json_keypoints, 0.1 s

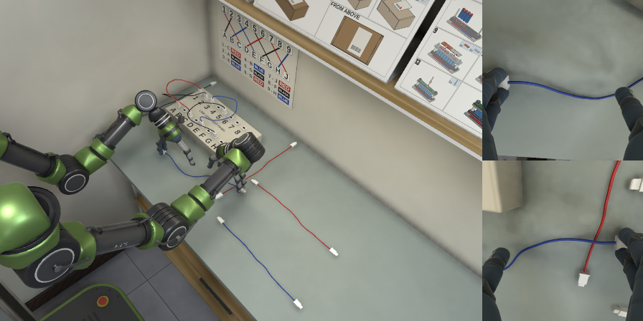R 682 -56 35, -2 13 -99, 20 -97 -13, 121, tips 0 -70 145, 12 69 147, -12 68 147. L 611 133 36, 4 -14 -99, 26 -96 14, 122, tips 0 70 146, 12 -69 146, -12 -69 147. Base. Camera 101 -803 1218, 43 49 -76, 75 -66 0
{"right": {"points": [684.7, -71.5, 153.5, 667.7, 12.9, 44.1, 695.8, -124.3, 25.2], "thumb": [0.0, -70.0, 145.3], "index": [11.5, 68.8, 147.3], "middle": [-11.5, 68.1, 147.4]}, "left": {"points": [606.2, 149.0, 154.3, 629.2, 64.7, 45.7, 592.4, 200.3, 25.4], "thumb": [0.0, 69.9, 145.6], "index": [11.5, -69.3, 146.4], "middle": [-11.5, -69.1, 146.6]}, "base": [0.0, 0.0, 0.000]}

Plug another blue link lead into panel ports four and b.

{"right": {"points": [684.9, -71.7, 153.3, 667.8, 13.3, 44.0, 696.2, -124.7, 24.7], "index": [11.5, 70.6, 146.4], "middle": [-11.5, 68.1, 146.4]}, "left": {"points": [606.3, 149.0, 154.0, 629.4, 64.5, 45.4, 592.5, 200.3, 25.0], "thumb": [0.0, 69.8, 145.6], "index": [11.5, -68.8, 145.9], "middle": [-11.5, -68.8, 147.0]}, "base": [0.0, 0.1, 0.000]}
